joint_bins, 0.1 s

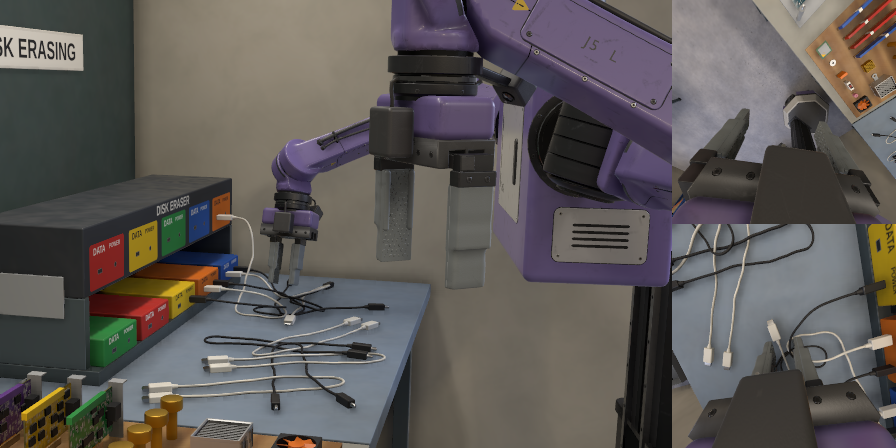R joints 122 76 39 101 -52 -71 -42, 473 -382 939, 7 26 -96, 97 -23 1, 28. L joints 104 118 105 121 -10 -160 104, 257 521 1161, 0 0 -100, 48 -88 0, 94. Torso joints 816. Base. Camera 288 1199 1292, 6 -99 -16, -100 -6 2

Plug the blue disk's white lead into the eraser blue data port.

121 127 132 127 129 127 122 75 129 128 127 128 127 128 128 255 129 128 128 128
